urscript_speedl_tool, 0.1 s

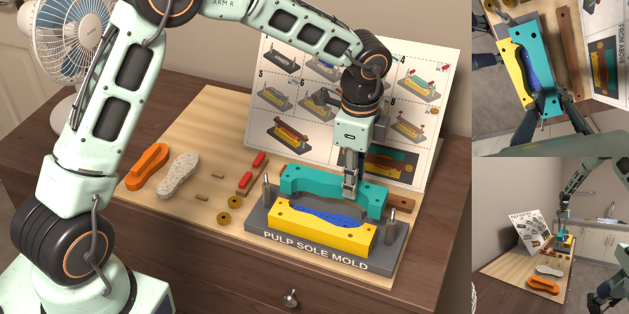R 163 777 773, 0 100 0, 45 0 89, 24. Base. Camera 896, -5 67 74, 100 8 0

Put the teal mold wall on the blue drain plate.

speedl(in_tool([0.002, 0.000, 0.040, 0.00, 0.00, 0.00]), a=5)
rq_move(226)
set_base([0.000, 0.000, 0.00])
